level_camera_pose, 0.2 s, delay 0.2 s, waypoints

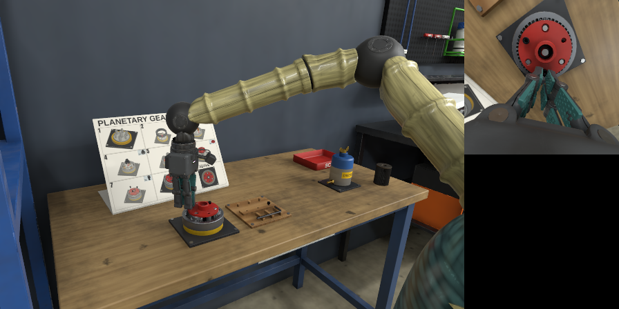R -120 394 789, 0 100 -1, -27 -1 -96, 9. Base. Camera 473, 1 31 95, 100 -3 0
R470598447500600499473499404009 B500500500

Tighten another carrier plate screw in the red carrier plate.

R470598448501600500453501412014
